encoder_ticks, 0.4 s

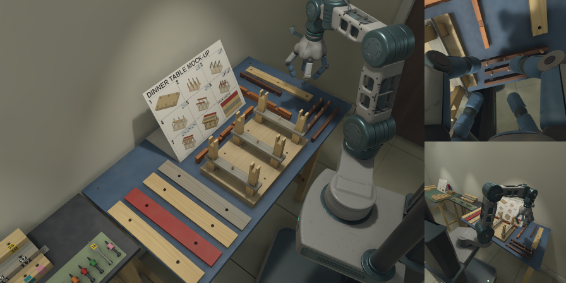R joints 85 -43 5 100 1 74 121, 332 -397 1052, 0 0 -100, -96 -29 0, 60, tips 0 -39 157, 40 0 157, 0 39 157, -39 0 158. Torso joints 587. Base. Camera 190 680 1881, 28 -58 -76, -90 -44 0
3013,1558,2110,3189,2055,2895,3425,60,0,-39,157,40,0,157,0,39,157,-39,0,158,587,0,0,2048

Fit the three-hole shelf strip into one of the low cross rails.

3010,1557,2110,3189,2058,2895,3424,60,0,-39,157,40,0,157,0,39,157,-40,0,157,587,3,0,2024
